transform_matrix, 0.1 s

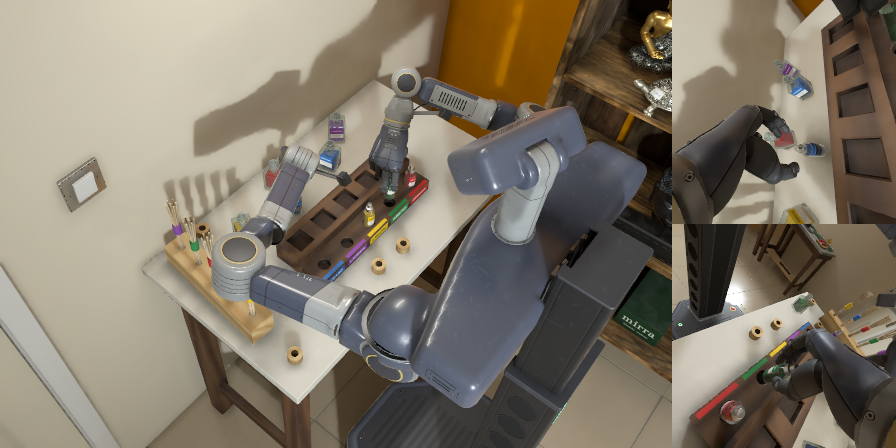R 408 -229 110, 0 0 -100, -38 93 0, 19, tips 15 30 124, 24 62 125, 6 66 125, -10 43 56, -22 42 51. L 575 -77 113, 23 12 -97, -50 87 0, 50, tips 15 -15 124, 24 -79 126, 6 -79 125, -10 -41 66, -21 -39 59. Base. Camera -169 692 1382, 38 -47 -80, -77 -64 1
right matrix: -0.926 -0.376 -0.002 0.408 -0.376 0.926 -0.001 -0.229 0.002 0.000 -1.000 0.110; gripper: 0.019; thumb: 0.015 0.030 0.124; index: 0.024 0.062 0.125; middle: 0.006 0.066 0.125; ring: -0.010 0.043 0.056; little: -0.022 0.042 0.051
left matrix: -0.839 -0.495 0.226 0.575 -0.479 0.869 0.123 -0.077 -0.257 -0.005 -0.966 0.113; gripper: 0.050; thumb: 0.015 -0.015 0.124; index: 0.024 -0.079 0.126; middle: 0.006 -0.079 0.125; ring: -0.010 -0.041 0.066; little: -0.021 -0.039 0.059
base: 0.000 0.000 0.000

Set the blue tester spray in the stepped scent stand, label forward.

right matrix: -0.842 -0.539 -0.006 0.409 -0.539 0.842 -0.008 -0.229 0.009 -0.004 -1.000 0.100; gripper: 0.005; thumb: 0.015 0.040 0.122; index: 0.023 0.059 0.124; middle: 0.006 0.061 0.124
left index: 0.024 -0.080 0.125; middle: 0.006 -0.080 0.125
